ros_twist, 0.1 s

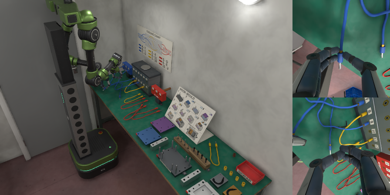R 370 -45 1022, 36 2 -93, 88 -34 33, 0, tips 0 0 137, 12 5 141, -12 4 142. L 254 54 899, -7 -5 -100, 61 -79 -1, 8, tips 0 11 142, 12 -13 145, -12 -14 146. Base. Camera -433 -1836 2150, 43 70 -57, 85 -53 -1

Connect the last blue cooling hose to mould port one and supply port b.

right_twist: {linear: {x: 0.007, y: -0.024, z: 0.058}, angular: {x: -0.08, y: -0.31, z: 0.40}}
right_gripper: {position: 0.000}
right_thumb: {thumb_x: 0.000, thumb_y: -0.097, thumb_z: 0.064}
right_index: {index_x: 0.000, index_y: 0.066, index_z: 0.046}
right_middle: {middle_x: 0.000, middle_y: 0.067, middle_z: 0.047}
left_twist: {linear: {x: 0.018, y: 0.009, z: 0.182}, angular: {x: 0.02, y: 0.01, z: -0.18}}
left_gripper: {position: 0.000}
left_thumb: {thumb_x: 0.000, thumb_y: 0.000, thumb_z: 0.000}
left_index: {index_x: 0.000, index_y: 0.000, index_z: 0.000}
left_middle: {middle_x: 0.000, middle_y: 0.000, middle_z: 0.000}
cmd_vel: {linear: {x: 0.000, y: 0.000}, angular: {z: 0.00}}
